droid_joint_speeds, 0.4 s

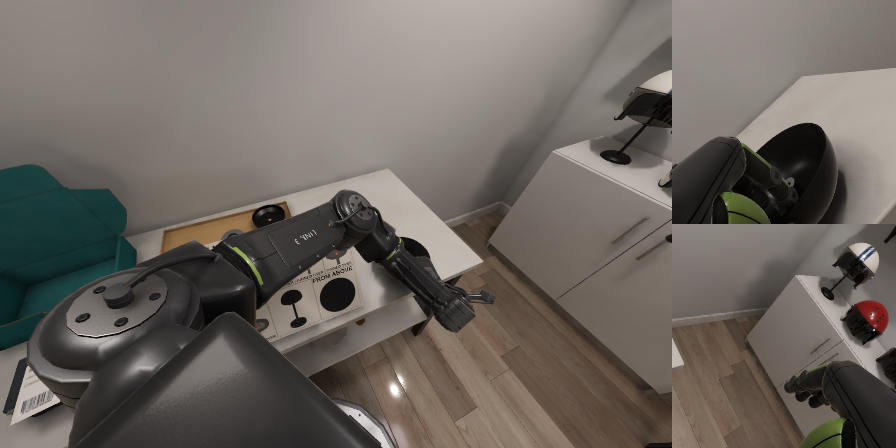R joints 75 44 -46 102 -123 99 -139, 545 -237 386, 0 0 -100, 100 0 0, 96, tips 15 -12 123, 21 106 124, 4 106 125, -13 107 122, -28 104 102. L joints 73 3 -121 76 34 -97 137, 531 89 50, 26 26 -93, -67 -65 -37, 0, tips 16 -35 124, 24 -49 125, 3 -46 124, -11 -43 56, -22 -41 51. Torso joints 465. Base. Head 37 46. Camera 89 46 674, 55 42 -73, 60 -80 0

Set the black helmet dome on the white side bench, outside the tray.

[0.00, 0.00, 0.00, 0.00, 0.00, 0.00, 0.00, 0.00, 0.000, 0.000, 0.000, 0.000, 0.000, 0.000, 0.000, 0.000, 0.000, 0.000, 0.000, 0.000, 0.000, 0.000, 0.000, 0.00, 0.01, 0.00, 0.01, 0.00, 0.00, 0.00, 1.00, -0.004, -0.003, -0.003, 0.000, 0.000, 0.000, 0.000, 0.000, 0.000, 0.000, 0.000, 0.000, 0.000, 0.000, 0.000, 0.000, 0.000, 0.000, 0.000, 0.00, 0.00]
